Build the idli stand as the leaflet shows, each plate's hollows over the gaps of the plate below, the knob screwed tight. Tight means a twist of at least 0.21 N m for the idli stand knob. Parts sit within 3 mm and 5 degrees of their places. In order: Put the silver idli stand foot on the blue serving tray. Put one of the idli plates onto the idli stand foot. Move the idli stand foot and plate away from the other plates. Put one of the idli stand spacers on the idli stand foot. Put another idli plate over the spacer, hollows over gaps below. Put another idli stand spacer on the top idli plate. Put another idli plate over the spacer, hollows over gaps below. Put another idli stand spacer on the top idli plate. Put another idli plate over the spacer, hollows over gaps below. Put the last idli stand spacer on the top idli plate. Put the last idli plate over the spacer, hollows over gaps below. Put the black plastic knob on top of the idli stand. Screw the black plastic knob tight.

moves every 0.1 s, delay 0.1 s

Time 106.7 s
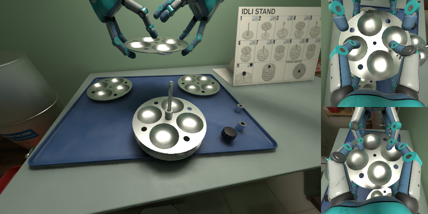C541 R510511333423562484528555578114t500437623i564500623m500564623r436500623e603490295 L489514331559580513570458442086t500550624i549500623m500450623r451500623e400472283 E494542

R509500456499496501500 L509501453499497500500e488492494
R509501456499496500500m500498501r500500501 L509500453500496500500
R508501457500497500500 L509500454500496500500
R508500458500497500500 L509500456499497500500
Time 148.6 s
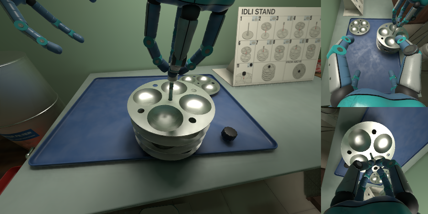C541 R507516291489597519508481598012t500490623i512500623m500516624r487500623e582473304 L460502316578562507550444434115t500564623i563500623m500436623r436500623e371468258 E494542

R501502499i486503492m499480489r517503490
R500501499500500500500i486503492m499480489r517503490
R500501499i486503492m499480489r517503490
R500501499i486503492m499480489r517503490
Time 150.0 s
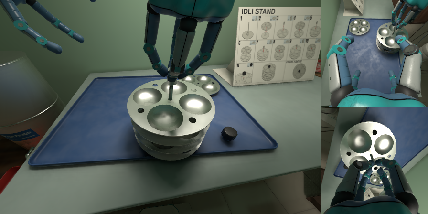C541 R507518291489597519508481598012t500490623i513500623m500515624r487500623e582473304 L460502316578562507550444434115t500564623i563500623m500436623r436500623e371467258 E494542

R501515499t500507497i491503496m499485493r512503494
R501517499t500506497i492503496m499486493r511503494
R500514499i492503496m499486493r511503494
R500509499i493503497m499487494r510503495
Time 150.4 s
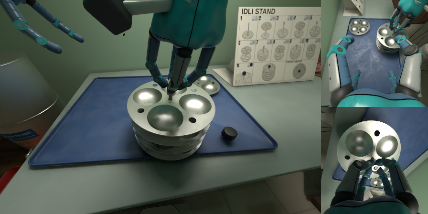C541 R508525291489597519508482598013t500489624i513500623m500515624r487500623e582477304 L460502316578562507550444434115t500564623i563500623m500436623r436500623e371467258 E494542

R500504499t500506497i493503497m499487494r510503495
Ri493503497m499487494r510503495
Ri493503496m499487494r510503495
Rt500505497i493503496m499488494r510503495
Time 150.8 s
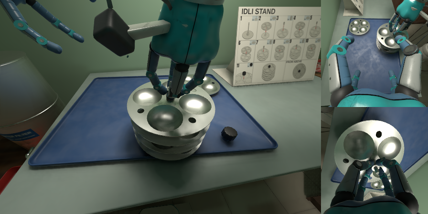C541 R507527291488597519508482598013t500489624i513500623m500516624r487500623e582479303 L460502316578562507550444434115t500564623i563500623m500436623r436500623e371467258 E494542

Rt500504498i495502498m499491496r507502497
Rt500501500i498501500m500497499r503501499
Rt500499500i501500500m500501500r499500500
Rt500498500i502500500m500502500r498500500
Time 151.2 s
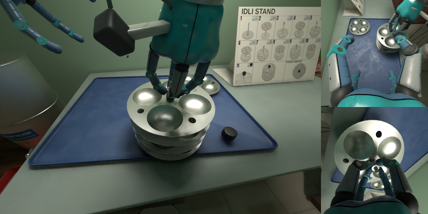C541 R507527291488597519508482598014t500489624i514500623m500516624r487500624e582479303 L460502316578562507550444434115t500564623i563500623m500436623r436500623e371467258 E494542

Rt500497500i503500500m500503500r497500500
Rt500496500i504500500m500504500r496500500
Rt500491499i507500500m500507499r493500499
Ri505500500m500503499r495500499
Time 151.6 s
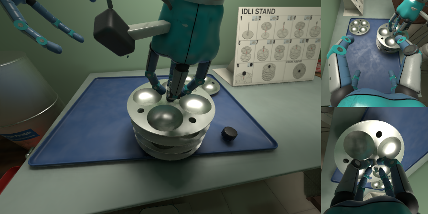C541 R507527291489597519508482598020t500485624i517500623m500519624r483500624e582479303 L460502316578562507550444434115t500564623i563500623m500436623r436500623e371467258 E494542

hold
Rt500499500m500499500
hold
R500494499
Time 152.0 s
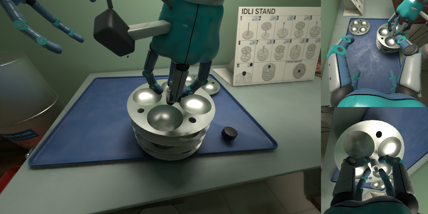C541 R507527291489597519508482598031t500478623i521500623m500522623r479500623e582479303 L460502316578562507550444434115t500564623i563500623m500436623r436500623e371467258 E494542

R500488499
R500481499
R500476499
R500474499
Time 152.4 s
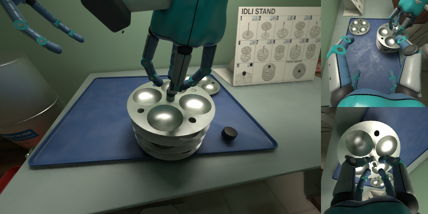C541 R507522291488597519508481598030t500478623i521500623m500522623r479500623e582476304 L460502316578562507550444434115t500564623i563500623m500436623r436500623e371467258 E494542

R500476499
R500485499
hold
hold
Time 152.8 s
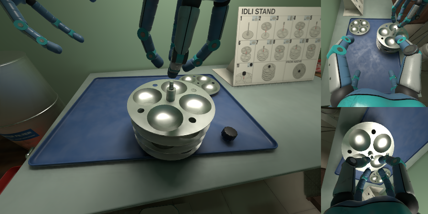C541 R508514291489597519508481598030t500479623i521500623m500522623r478500623e582471305 L460502316578562507550444434115t500564623i563500623m500436623r436500623e371467258 E494542

hold
R505499508499502501500t500491500i509500500m500508500r491500500
R511500517497505502500t500483500i517500500m500517500r483500500
R517503526495508504500t500477500i524500500m500524500r476500500
R521507533494509505500t500481500i521500500m500521500r479500500
